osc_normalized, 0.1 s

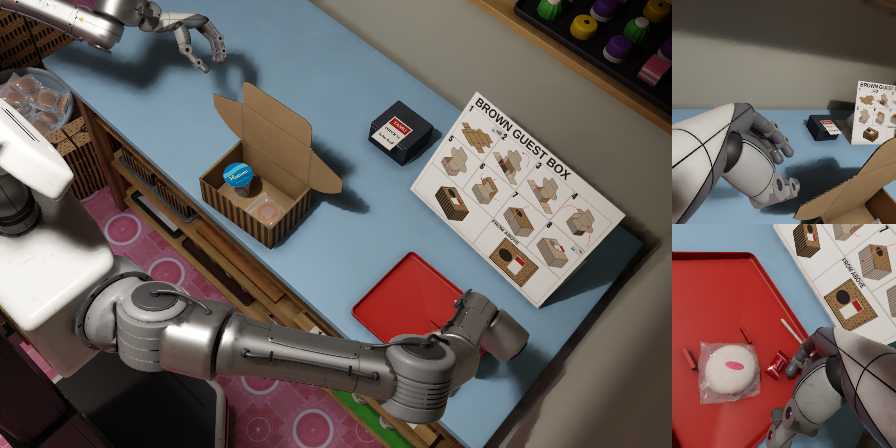R 596 -579 824, -23 -11 -97, 87 42 -25, 28, tips 15 20 122, 17 81 124, 6 47 80, -11 44 72. L 622 241 1064, -1 -71 -71, -100 0 1, 27, tips 15 -29 134, 25 -72 135, 6 -73 135, -11 -73 131. Base. Camera -54 -621 2213, 42 29 -86, 67 -74 8

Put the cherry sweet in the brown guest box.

[0.020, 0.012, 0.035, 0.011, -0.049, -0.014, 0.45, 0.000, 0.000, 0.000, 0.000, 0.000, 0.000, 0.000, 0.000, 0.000, 0.000, 0.000, 0.000, 0.000, 0.000, 0.000, 0.000, 0.000, 0.000, 0.47, 0.000, 0.000, 0.000, 0.000, 0.000, 0.000, 0.000, 0.000, 0.000, 0.000, 0.000, 0.000, 0.000, 0.000, 0.000]
